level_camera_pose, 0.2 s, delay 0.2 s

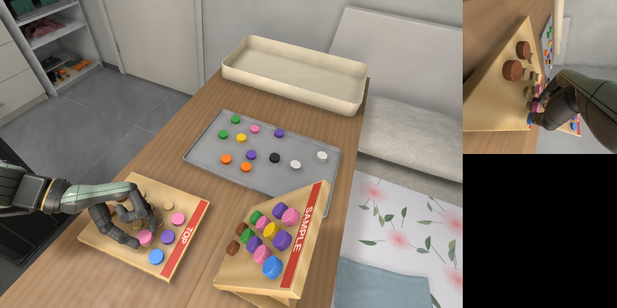R -164 521 212, 60 62 -51, 67 -3 75, 13, tips 20 34 148, 20 78 150, 9 54 76, -13 51 68. Base. Camera 574, 4 76 65, 100 -5 0
R459630303560562449567497575013t500500500i500500500m500500500r500500500 B500500500

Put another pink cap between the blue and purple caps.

R459633303559562449567497574000t501514497i502486497r500499500
